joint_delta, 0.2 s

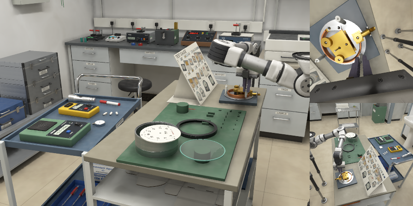R joints -6 107 91 117 76 81 -9, 500 -348 76, 0 0 -100, -98 19 0, 10. Torso joints 612. Base. Camera 341 1399 632, 34 -87 -35, -93 -36 -2

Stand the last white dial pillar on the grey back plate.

R502497506499506496499490 B500500500
